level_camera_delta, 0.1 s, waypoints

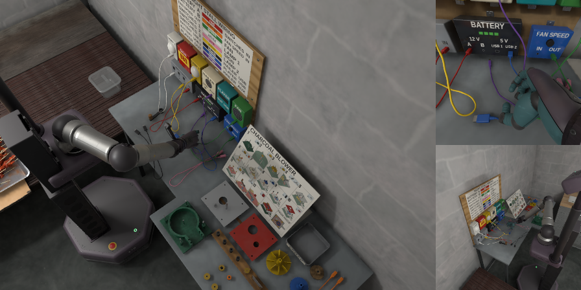R -128 1598 970, -19 83 53, 91 -5 41, 14, tips 17 26 106, 17 67 108, 7 44 74, -10 41 66, -21 39 60. Base. Camera 1634, 1 87 50, 100 -1 0

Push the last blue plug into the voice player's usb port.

R484505491500476499501t500500500i500500501m500500500r500500500l501500499 B500500500
